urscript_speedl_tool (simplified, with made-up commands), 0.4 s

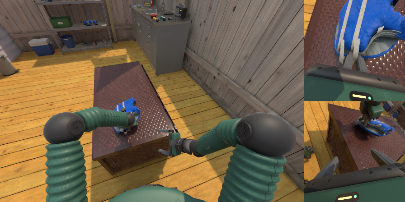R 53 699 339, -62 64 45, -2 -59 81, 110. L -182 741 473, -22 88 42, 96 11 27, 12. Base. Camera 1354, 0 71 70, 100 0 0

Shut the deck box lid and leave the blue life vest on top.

right: speedl(in_tool([0.000, 0.000, 0.000, 0.00, 0.00, 0.00]), a=5)
right: rq_move(0)
left: speedl(in_tool([-0.048, 0.062, 0.068, 0.04, -0.17, 0.02]), a=5)
left: rq_move(255)
set_base([0.000, 0.000, 0.000])
